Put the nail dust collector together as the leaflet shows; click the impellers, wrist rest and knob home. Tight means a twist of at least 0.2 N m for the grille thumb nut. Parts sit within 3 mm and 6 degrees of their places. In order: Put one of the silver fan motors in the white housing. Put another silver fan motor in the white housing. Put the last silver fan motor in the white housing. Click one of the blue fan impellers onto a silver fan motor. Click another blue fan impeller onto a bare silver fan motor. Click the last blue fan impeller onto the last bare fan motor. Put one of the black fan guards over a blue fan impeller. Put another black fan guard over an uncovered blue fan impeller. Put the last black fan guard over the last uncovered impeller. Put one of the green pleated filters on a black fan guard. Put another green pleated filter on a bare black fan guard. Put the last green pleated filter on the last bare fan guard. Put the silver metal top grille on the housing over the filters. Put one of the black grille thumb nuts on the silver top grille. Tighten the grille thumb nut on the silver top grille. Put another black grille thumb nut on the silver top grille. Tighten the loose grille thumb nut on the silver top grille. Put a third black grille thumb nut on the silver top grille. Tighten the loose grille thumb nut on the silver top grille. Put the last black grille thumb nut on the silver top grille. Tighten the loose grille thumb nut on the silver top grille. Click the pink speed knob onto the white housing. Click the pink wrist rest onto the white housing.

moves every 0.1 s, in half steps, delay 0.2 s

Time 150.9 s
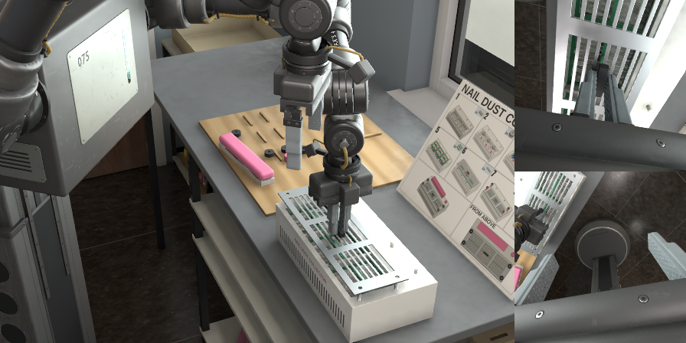C533 R516644486500600500469500405110e452552470 L536719532500600499593500537011e531626588

L499520502
L500514500
hold
hold
hold
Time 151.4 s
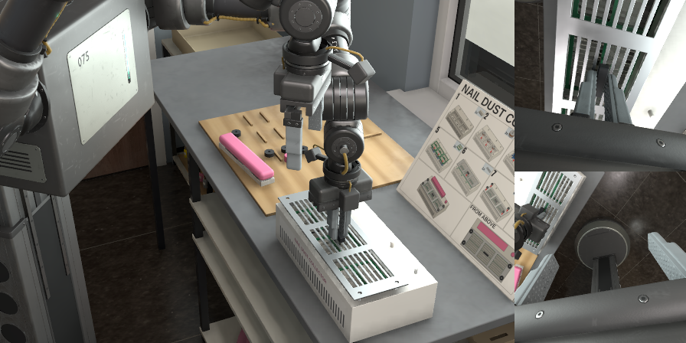C533 R517644486500600500469500405110e452552470 L537722532500600500593500538011e531628587

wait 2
L500508500
L500516500
L500516500
L500508500
hold
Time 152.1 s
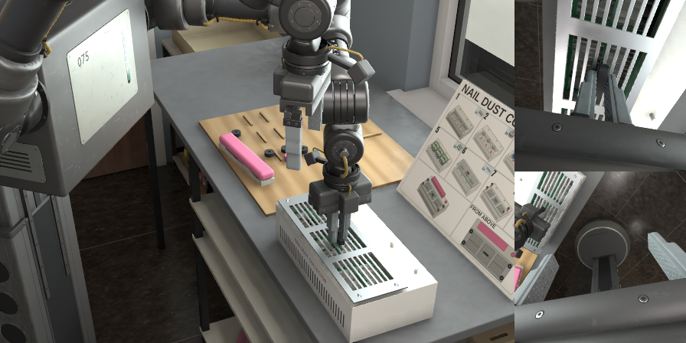C533 R516644486500600500469500405110e452552470 L536724532500600500593500537011e531630587

hold
hold
L500500500502500501524
hold
hold
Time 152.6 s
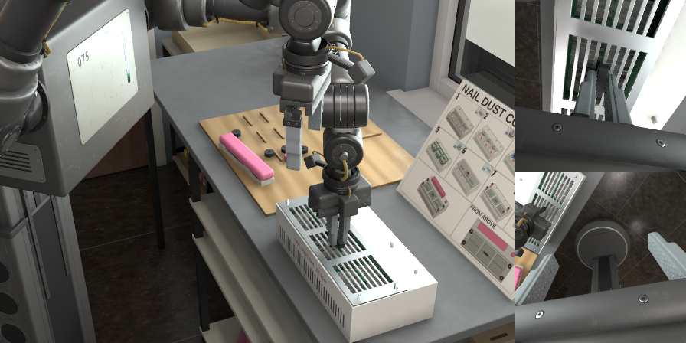C533 R516644486500600500469500405110e452552470 L536725532500600500593500537011e531630587

hold
hold
hold
L498480504
L494462510
L482454534
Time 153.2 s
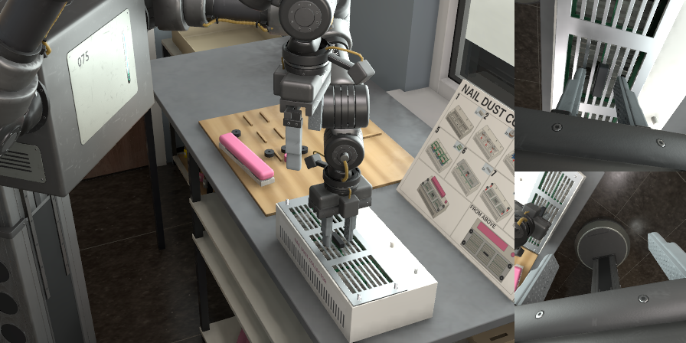C533 R516644486500600500469500405110e452552470 L537725532500600500593500537035e531630586

L467464560e509456564
L459478591e506454580
L456490607500500500500e504468597
L461500618e501488608
L466508620e496500615
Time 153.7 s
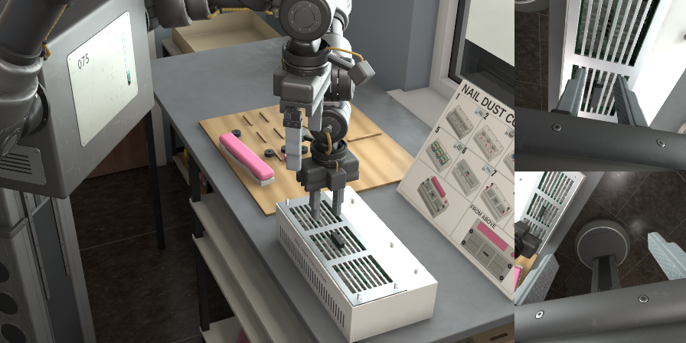C533 R516644486500600500469500405110e452553470 L530717545500600500593500537035e532622597

L473510621e490502615
L474514621
L479512621
L481514622
L484514623
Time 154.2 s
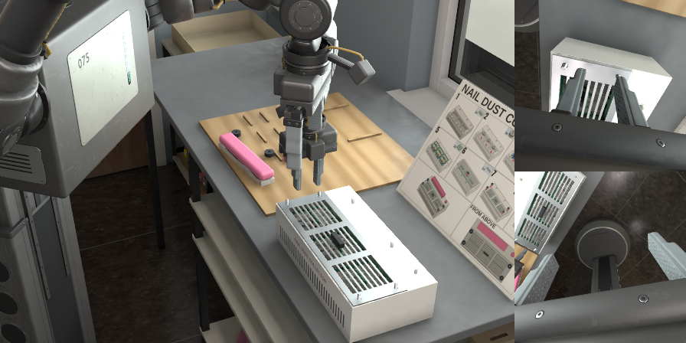C533 R517644486500600500469500405110e452552470 L523719574500600500593500537035e530621624

L484514623
L485514621
L484514619
L482516618
L478516618
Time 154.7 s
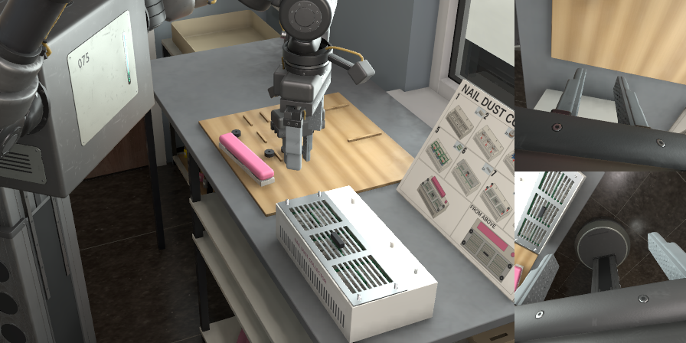C533 R516644486500600500469500405110e452552470 L520722601500600500593500537035e519625655

L473514619
L470514617
L464514615
L458516613
L451514610
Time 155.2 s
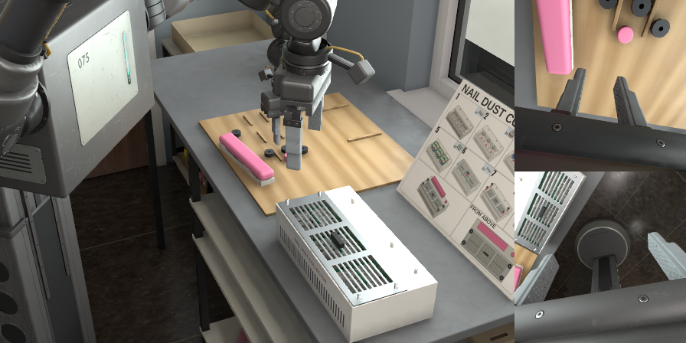C533 R516644486500600500469500405110e452552470 L514726630500600500593500537035e496630681

L442514606
L433514600
L425516595
L419514588
L416514578
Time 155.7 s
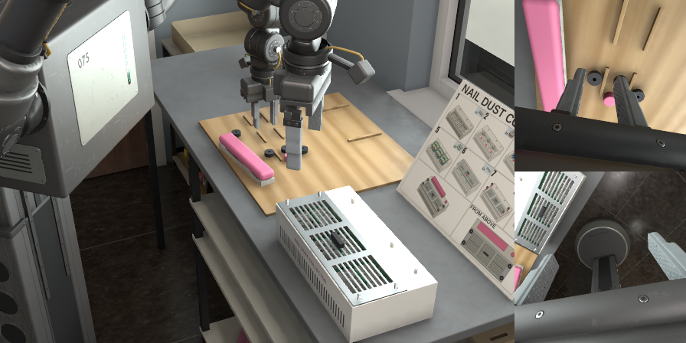C533 R516644486500600500469500405110e452552470 L500730659500600500593500537035e465634697

L428512559
L447512541
L473508519
hold
L500500500
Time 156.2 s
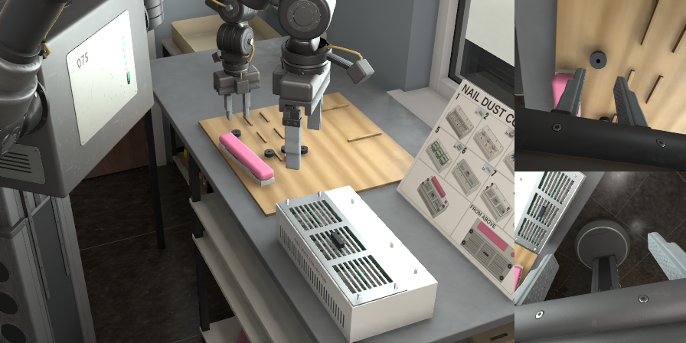C533 R516644486500600500469500405110e452552470 L483733674500600500593500537035e439634701

hold
hold
L500518500
L501538498
L501554498
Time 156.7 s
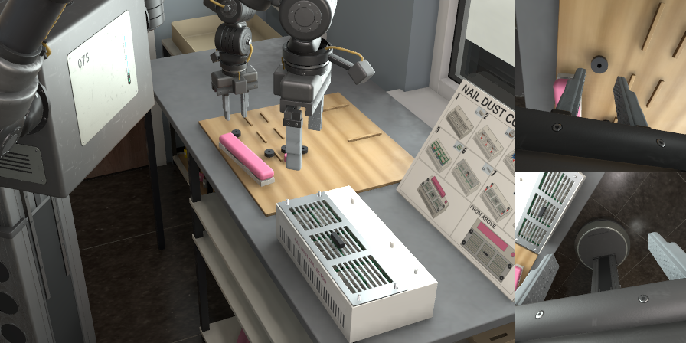C533 R516644486500600500469500405110e452552470 L483733674500600500593500537035e437634701

L501554498
L500540500
L498522499e520498498
Le513492499
L498502499
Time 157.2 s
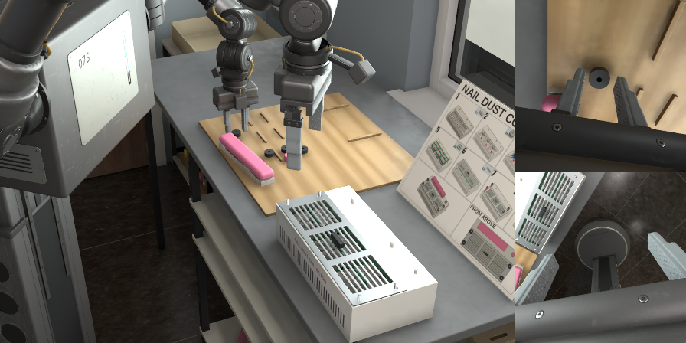C533 R517644486500600500469500405110e452552470 L483745674500600500593500537035e444635701

hold
hold
hold
L500500500500500500464
hold
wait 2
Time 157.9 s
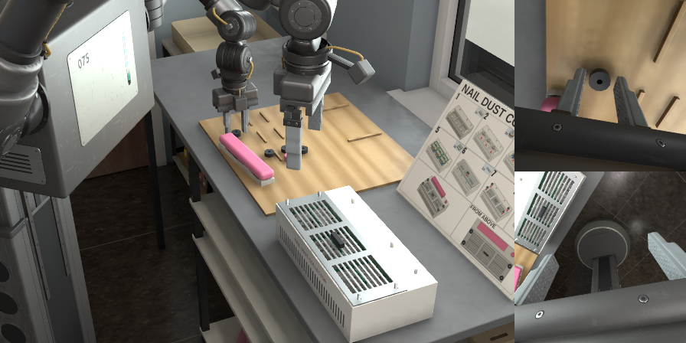C533 R516644486500600500469500405110e451553471 L483745674500600500593500537035e445634701

hold
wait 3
L501478498
L502456496
L507434492
L518426483
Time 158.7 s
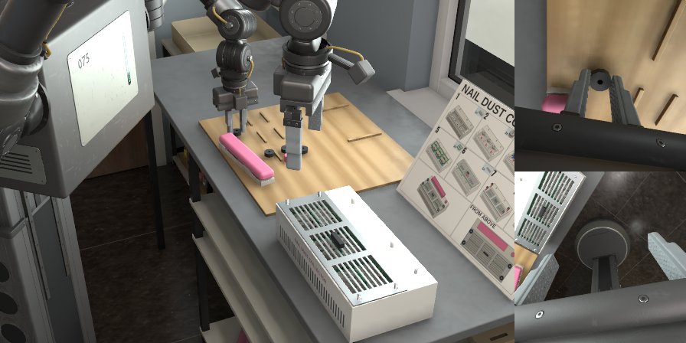C533 R517644486500600500469500405110e451553471 L483743674500600500593500537025e445634701

L541432463e529498499
L565448440500502500500
L581466423
L582476415
L576480410499502502500
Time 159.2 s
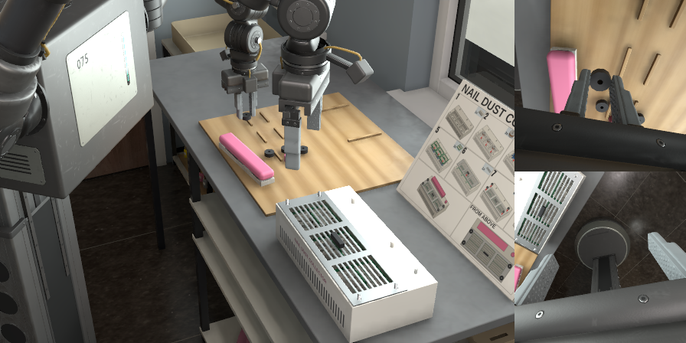C533 R516644486500600500469500405110e451553471 L492728666501600500593499537025e447632700

L571482406500504500500
L566484402500504500500
L559486399500504500500
L553488392e620494434
L545488389500502500500e615490424
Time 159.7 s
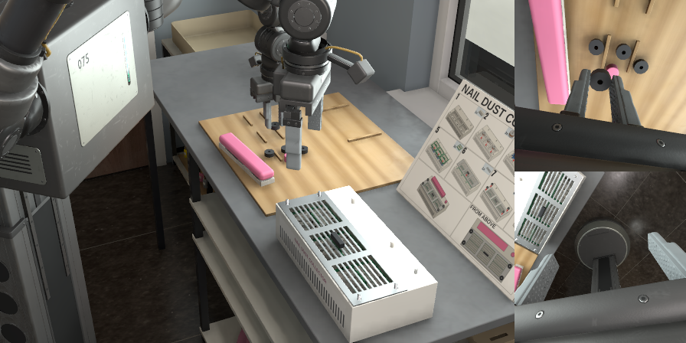C533 R516644486500600500469500405110e451553471 L509724643500600500594500535025e477633692

L537488388500502500500e610488415
L528488384498504499500e604484409
Re501500498 L520490383e596480401
L513490384500504500500e589472392
L504490383e583472387
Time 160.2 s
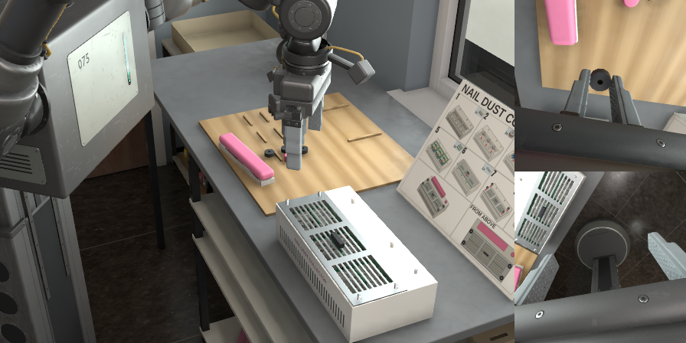C533 R517644486500600500469500405110e451553471 L519721616500600500595500533025e505631673

L498488383e572478382
L488490381498502499500e561488378
L482492385e550494382
L476494384497504501500e542494377
L473496392
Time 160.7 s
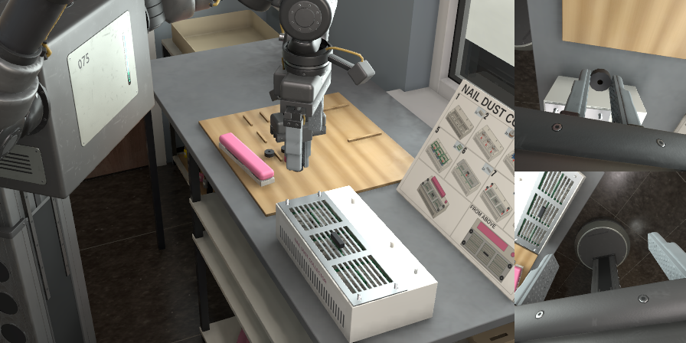C533 R516644486500600500469500405110e452553470 L519719587500600500595500531025e524625645

L475498412500502500500e523488397
L480498438e512478417
L488498467
hold
hold
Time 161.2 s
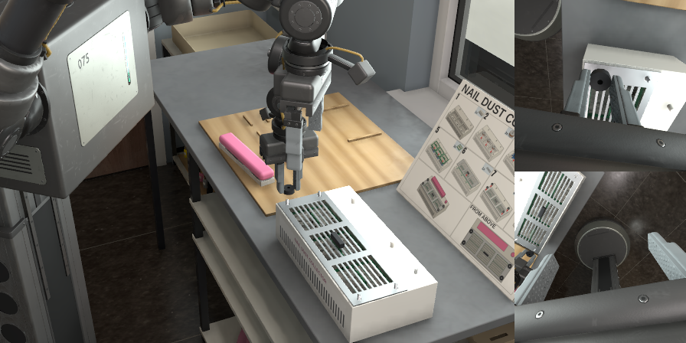C533 R517644486500600500469500405110e452553470 L513718566500600500596500529025e532622618

hold
hold
hold
hold
L500510500
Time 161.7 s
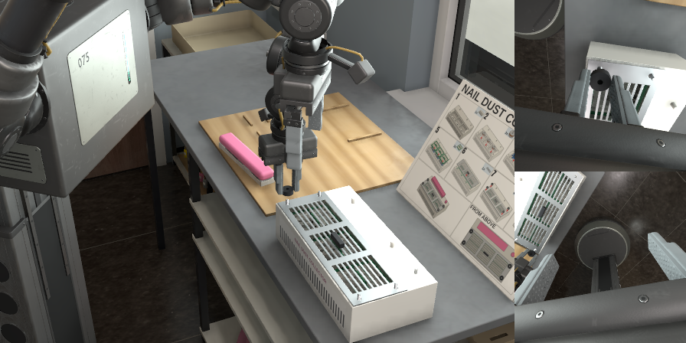C533 R517644486500600500469500405110e452552470 L513718565500600500596500529025e532621616

L500520500
L500522500
L502514501
L500508500
hold
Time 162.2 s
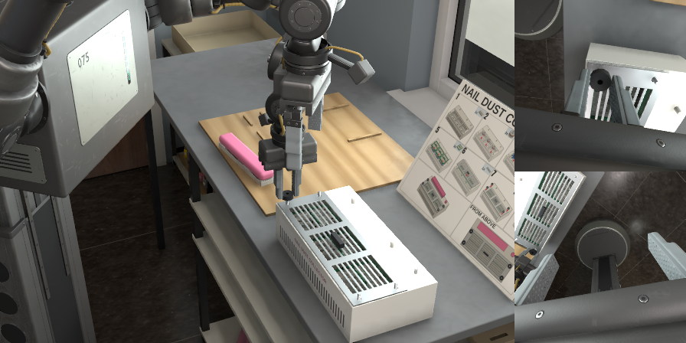C533 R517644486500600500469500405110e452552470 L513721565500600500596500529025e532624616

hold
hold
L500504500
L500508500
hold
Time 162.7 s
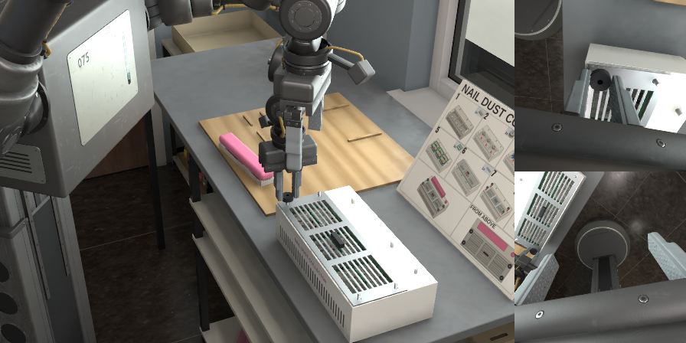C533 R517644486500600500469500405110e452552470 L513722565500600500596500529025e532625616

hold
L500502500500544500500
L500502500500586500500
L500502500500612500500e500494496
L500502500500614500500
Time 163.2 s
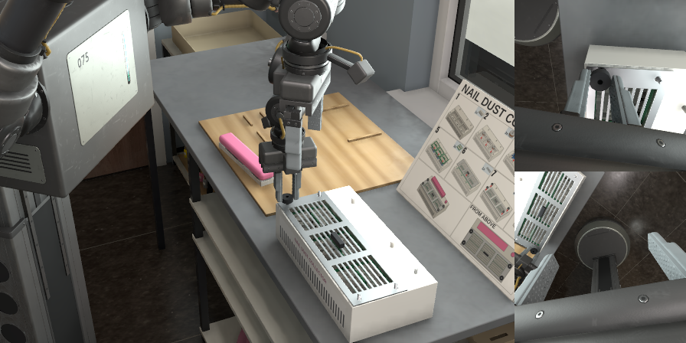C533 R516644486500600500469500405110e452552470 L513723565500600500599500513025e532626616

L500502500500618500500
L500502500500618500500e501492498
L500502500500616500500
L502502501500616500500
L502502501500616500500
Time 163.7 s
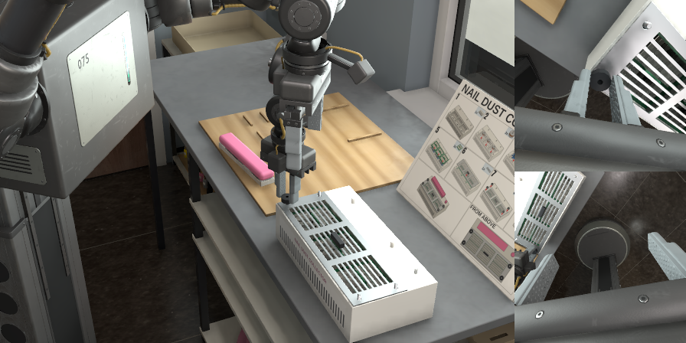C533 R516644486500600500469500405110e451553470 L513723565500600500574500433025e532624615

L502502501500614500500e500494496
L502502501500616500500
L502502501500614500500
L502502501500616500500e499492491
L502502501500616500500
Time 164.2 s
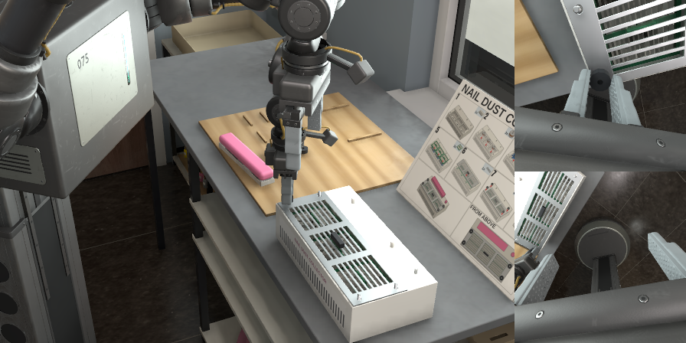C533 R516644486500600500469500405110e452553470 L513723565500600500477500403025e532623614

L502502501500614500500
L502502501500616500500
L502502501500616500500e500492496
L502502501498614499500
L502502501500614500500
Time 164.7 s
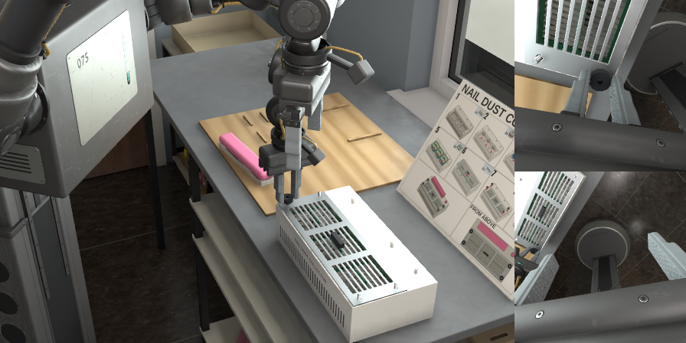C533 R516644486500600500469500405110e452552470 L513723565500600500410500456025e532621613

L502502501500614500500
L502502501500616500500e500494496
L502502501500616500500
L502502501500616500500e498490488
L503502499500616500500
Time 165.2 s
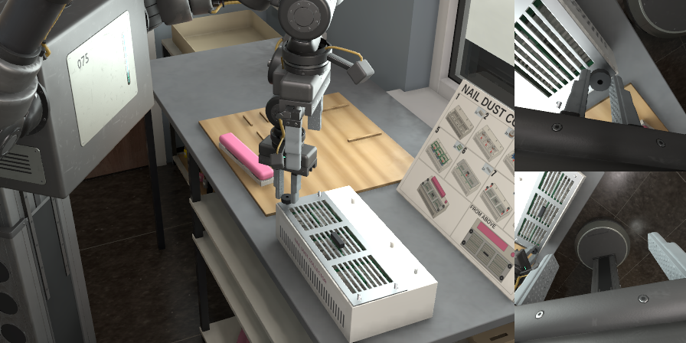C533 R516644486500600500469500405110e452553470 L513723565500600500418500557025e532620612

L503502499500616500500
L503502499500606500500
L503502499500572500500
L503502499500532500500
hold
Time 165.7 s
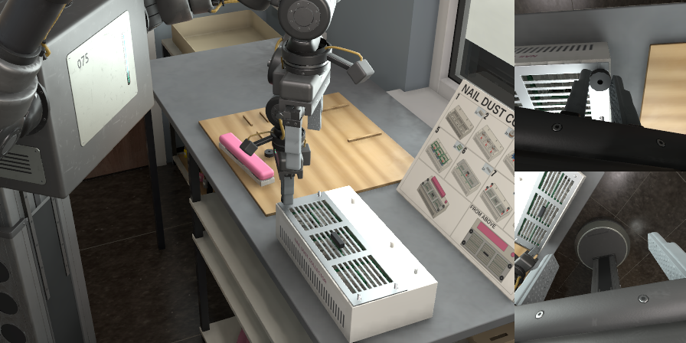C533 R516644486500600500469500405110e452553470 L513723565500600500497500600025e532618611

hold
L500500500500500500500
hold
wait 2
L501502498500496500510
L503502499500488500509
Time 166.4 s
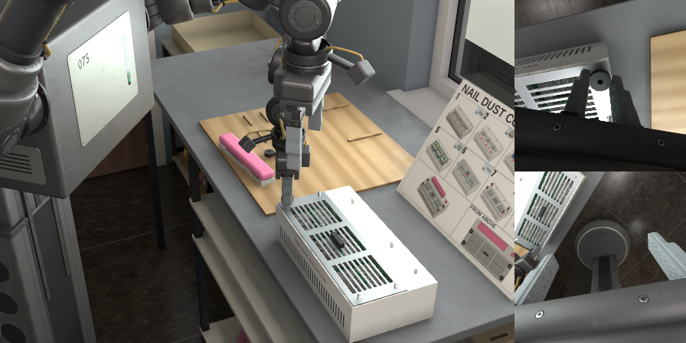C533 R516644486500600500469500405110e452553470 L513723565499600500504500600025e532618611

L503502499501454498500
L503502499501416498500
L501500498500390500500
L500500500500384500500e500508504
L499500502500380500500
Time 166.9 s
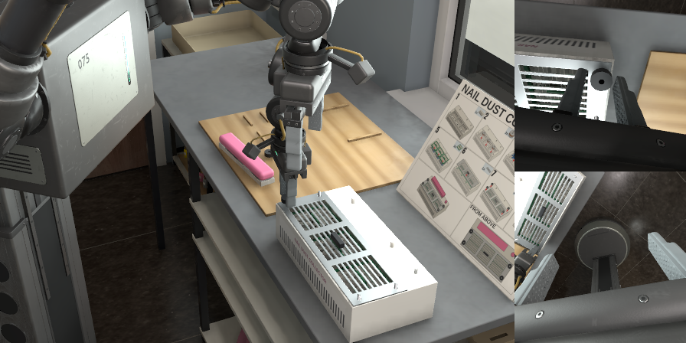C533 R517644486500600500469500405110e452553470 L513723565500600500467500595034e532619611

L500500500500382500500e500506504
L500502500500382500500
L500502500500382500500e500502500
L499502502500382500500
L499498502501380498500
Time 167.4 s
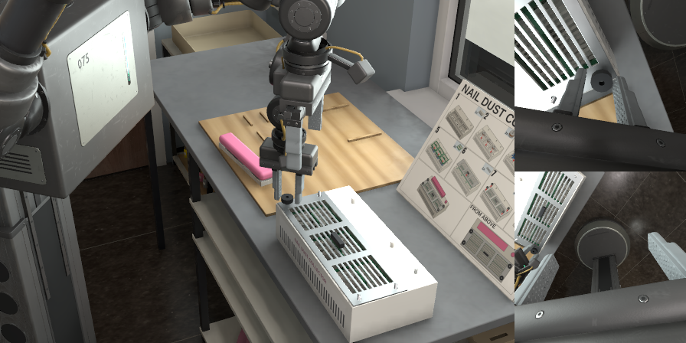C533 R516644486500600500469500405110e451553470 L513724565500600500403500524034e532621613

L499500502500380500500
L500500500500382500500
L500502500500380500500e500506500
L498500499501382498500
L498500499500382500500
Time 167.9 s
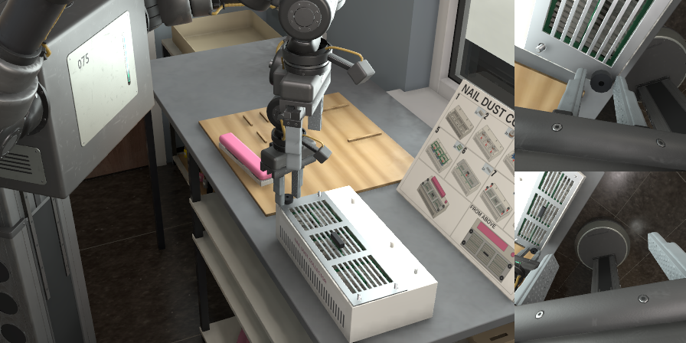C533 R516644486500600500469500405110e451553470 L513724565500600500421500439034e532623614

L498500499500382500500
L500500500500380500500e500502500
L500500500500382500500
L500500500500382500500
L500500500500382500500
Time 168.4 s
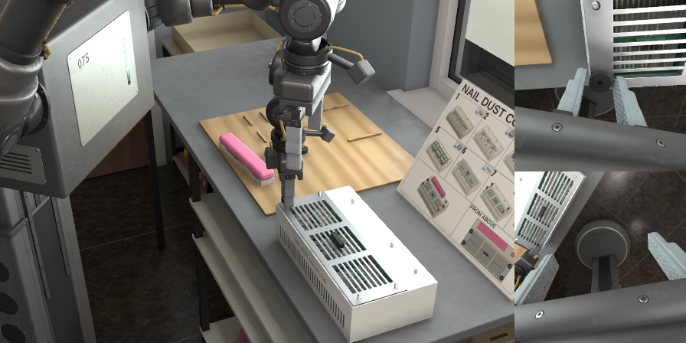C533 R516644486500600500469500405110e452553470 L513724565500600500519500402034e532624615

L500500500500380500500e499506497
L500500500500382500500
L500500500500382500500
L500500500500382500500
L500502500500382500500e499506502
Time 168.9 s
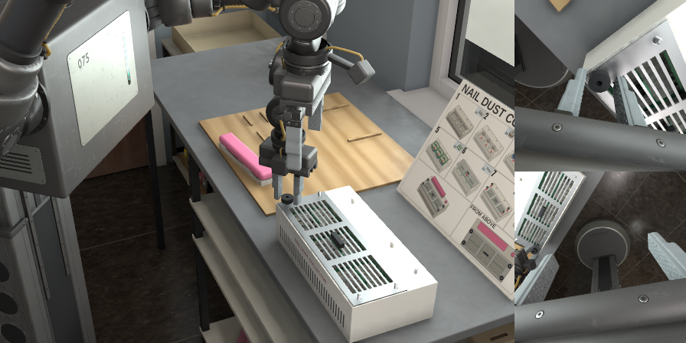C533 R516644486500600500469500405110e452553470 L513724565500600500593500463034e532626615

L500502500500380500500
L498500499500380500500
L498498499500388500500
L498500499500424500500
L500500500
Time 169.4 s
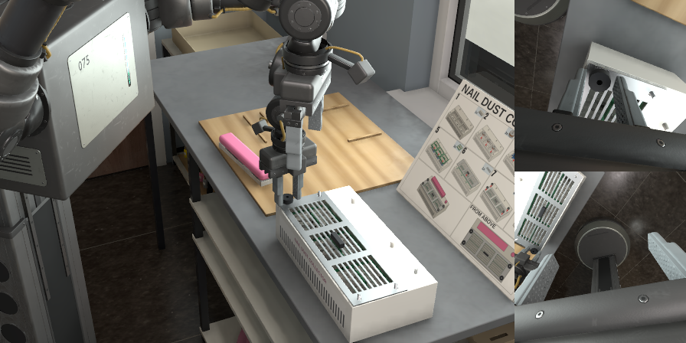C533 R516644486500600500469500405110e451553471 L513724565500600500582500558034e532628616

hold
hold
L500500500500502500483
L500500500500512500500
L500500500500546500500e501492498
L500500500500584500500
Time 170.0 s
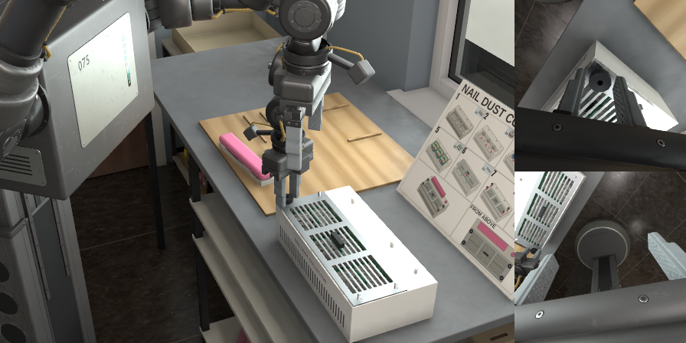C533 R516644486500600500469500405110e451553470 L513724565500600500566500575034e532629616

L500500500500608500500
L500500500500616500500e500494496
L502500501500618500490
L502500501500618500500
L502500501500618500500e500490496
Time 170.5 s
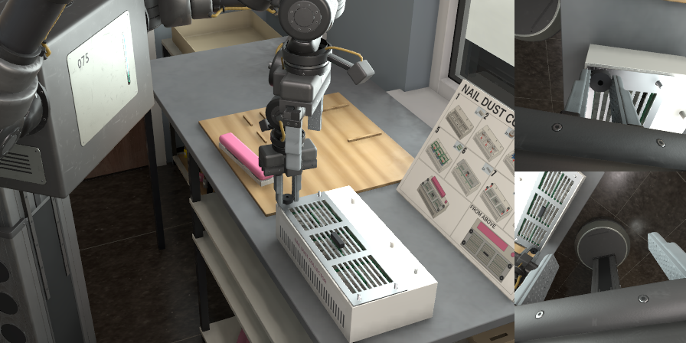C533 R516644486500600500469500405110e452553470 L513724565500600500596500528024e532628616

L502500501500618500500
L502500501500618500500
L502500501500618500500
L502500501501618498500e500488494
L502500501501618498500
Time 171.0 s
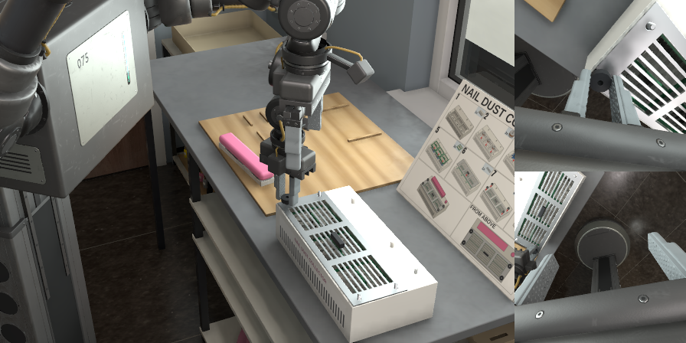C533 R516644486500600500469500405110e452553470 L513724565500600500576500435024e532626615

L502500501501618498500
L503500499500618500500
L503500499501618498500e500492494
L503500499501618498500
L503500499501618498500
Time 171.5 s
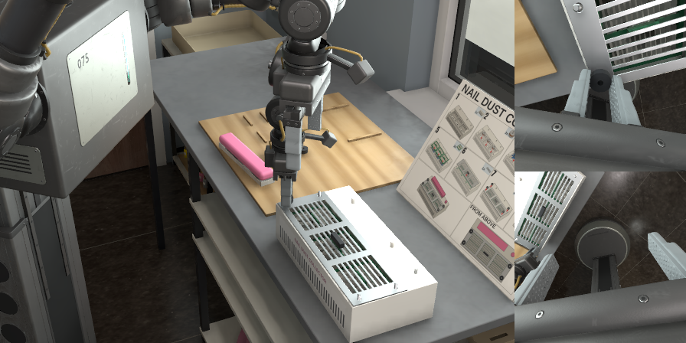C533 R516644486500600500469500405110e452553470 L513724565500600500477500403024e532624615

L503502499500618500500e499490491
L503502499500620500500
L503502499500620500500
L503502499500618500500
L501502498498616499500
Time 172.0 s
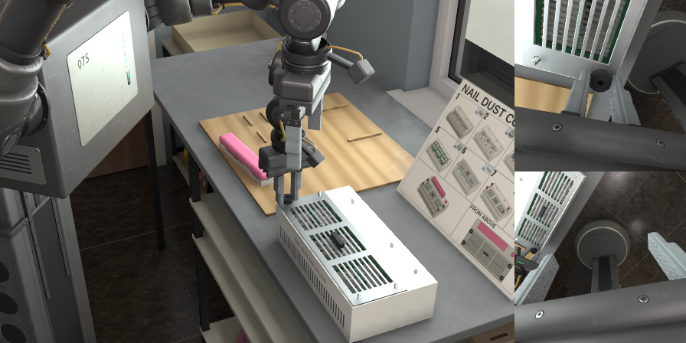C533 R516644486500600500469500405110e451553470 L513724566500600500410500457024e532622613

L501502498498618499500e500490496
L501502498500618500500
L501502498500618500500
L501502498500620500500
L501502498500618500500
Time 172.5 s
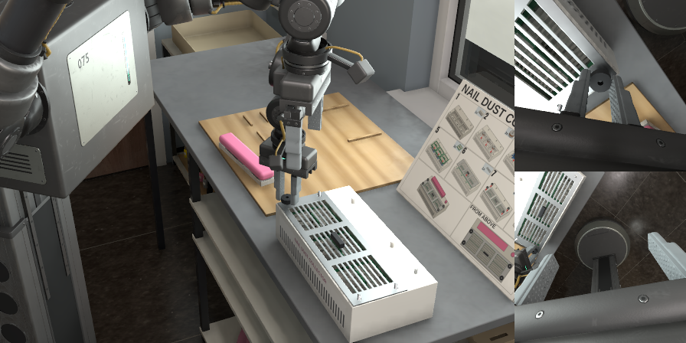C533 R516644486500600500469500405110e452553470 L513724566500600500420500560024e532620612

L501502498500610500500e501492498
L500502500500574500500
L500502500500534500500
hold
hold
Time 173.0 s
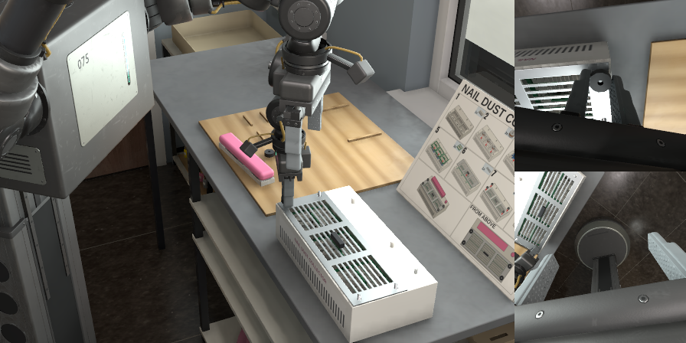C533 R516644486500600500469500405110e451553470 L513724565500600500498500600024e532619611

L500502500500496500510
L500502500500488500500
L500500500500454500500
L500500500500416500500e501502507
L498500499500390500500
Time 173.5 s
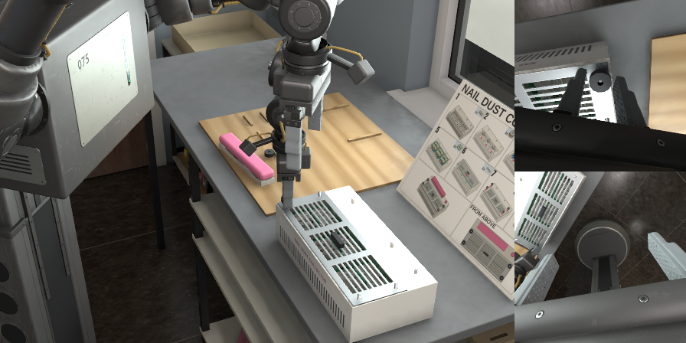C533 R516644486500600500469500405110e451553470 L513724565500600500500500600033e532619611

L498500499500382500500
L498500499500382500500e500508504
L500498500500382500500
L500498500500382500500
L500498500500382500500e499506502
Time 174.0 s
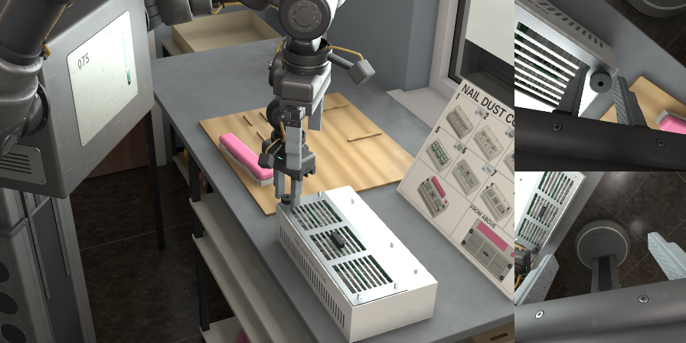C533 R516644486500600500469500405110e452553470 L513724565500600500424500565034e532621612

L500500500501382498500
L500500500501380498500
L500500500500382500500e500504504
L500500500500382500500
L500500500500382500500
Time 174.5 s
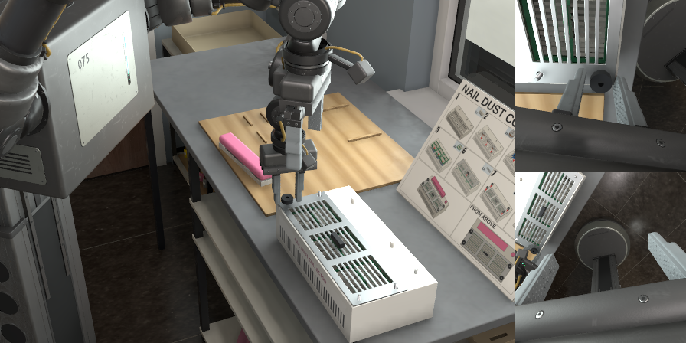C533 R516644486500600500469500405110e451553470 L513724565500600500404500471034e532623613

L498500499500380500500
L500500500500380500500e500504504
L500500500500382500500
L500500500500382500500
L500500500500382500500
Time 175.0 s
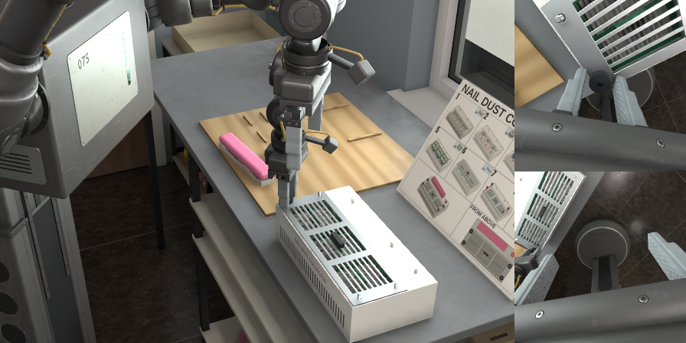C533 R516644486500600500469500405110e452553470 L513724565500600500473500404034e532624614

L500500500500380500500e500502500
L500500500500382500500
L500498500500380500500
L500500500502382501500
L500498500502382501500
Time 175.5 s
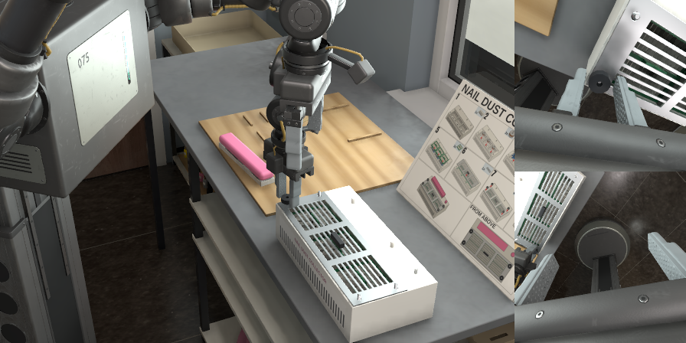C533 R516644486500600500469500405110e452552470 L513724565500600500558500419034e532625615

L500500500500382500500e499502497
L498500499500380500500
L498500499500382500500
L500498500500382500500
L499500502500388500500
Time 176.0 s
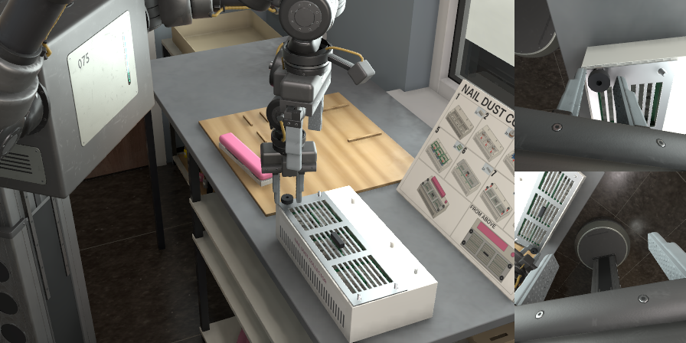C533 R516644486500600500469500405110e452553470 L513724565500600500599500515034e532627615

L500500500500426500500e500500500
L500500500500466500500
hold
hold
hold
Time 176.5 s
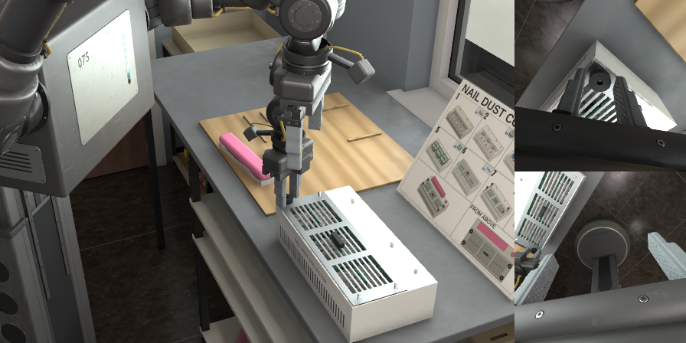C533 R517644486500600500469500405110e452552470 L513724565500600500564500577034e532628616

L500500500500502500480
L500500500500512500500
L500500500500546500500
L499500502500584500500
L499500502500608500500
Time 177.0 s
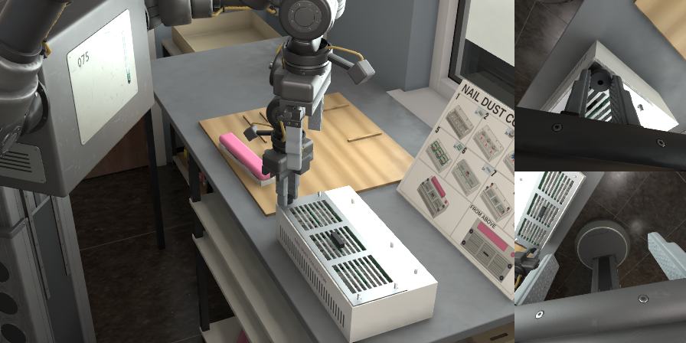C533 R516644486500600500469500405110e452552470 L513724565500600500568500574024e532628616

L499500502500616500500e501490498
L501500503500618500500
L501500503500620500500
L501500503501620498500
L501500503501618498500e500490494
